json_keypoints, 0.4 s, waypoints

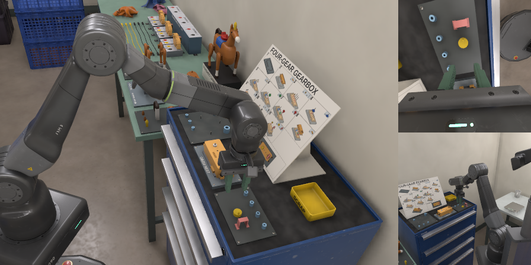R 605 207 72, 0 0 -100, -88 -48 0, 37. Base. Camera 658 -455 771, -20 76 -62, 95 29 6
{"arm": {"points": [605.4, 206.0, 192.5, 630.0, 220.2, 72.5, 580.0, 192.8, 72.5]}, "base": [0.0, 0.0, 0.000]}

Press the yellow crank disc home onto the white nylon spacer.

{"arm": {"points": [625.1, 169.2, 165.7, 650.8, 181.4, 45.7, 599.8, 156.1, 45.7]}, "base": [-0.1, -0.1, 0.000]}
